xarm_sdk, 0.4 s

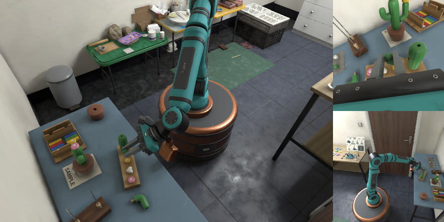R 819 107 111, 69 -52 -50, -61 -80 0, 22. Base. Camera 1120 507 836, -56 -40 -72, -58 81 0
arm.set_servo_cartesian([818.8, 106.6, 111.3, 179.7, -59.9, -37.0])
arm.set_gripper_position(168)
base.move(0.0, 0.0, 0.0)

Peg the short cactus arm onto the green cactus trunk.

arm.set_servo_cartesian([817.5, 103.9, 110.2, 179.3, -59.7, -36.8])
arm.set_gripper_position(3)
base.move(-0.1, 0.0, 0.0)
